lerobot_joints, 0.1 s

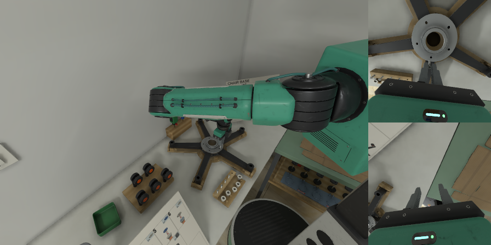R joints 73 47 -107 115 -115 69 102, 452 -207 167, 0 0 -100, -45 -89 0, 47. L joints 74 50 -118 116 59 -60 108, 420 246 119, 0 0 -100, 52 -86 0, 10. Torso joints 808. Base. Camera -168 610 852, 74 -19 -65, -30 -95 -5
{"right_j1.pos": 72.6, "right_j2.pos": 47.4, "right_j3.pos": -107.3, "right_j4.pos": 115.3, "right_j5.pos": -115.1, "right_j6.pos": 69.1, "right_j7.pos": 101.5, "right_grip.pos": 43, "left_j1.pos": 73.9, "left_j2.pos": 50.3, "left_j3.pos": -118.4, "left_j4.pos": 115.6, "left_j5.pos": 59.1, "left_j6.pos": -59.8, "left_j7.pos": 107.8, "left_grip.pos": 9, "t1.pos": 808.4, "forward.pos": 0.0, "left.pos": 0.0, "turn_left.pos": 0.0}

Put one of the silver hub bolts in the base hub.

{"right_j1.pos": 72.6, "right_j2.pos": 47.4, "right_j3.pos": -107.3, "right_j4.pos": 115.4, "right_j5.pos": -115.1, "right_j6.pos": 69.1, "right_j7.pos": 101.6, "right_grip.pos": 43, "left_j1.pos": 73.5, "left_j2.pos": 49.7, "left_j3.pos": -118.1, "left_j4.pos": 114.3, "left_j5.pos": 59.2, "left_j6.pos": -59.3, "left_j7.pos": 107.2, "left_grip.pos": 0, "t1.pos": 808.5, "forward.pos": 0.0, "left.pos": 0.0, "turn_left.pos": 0.0}
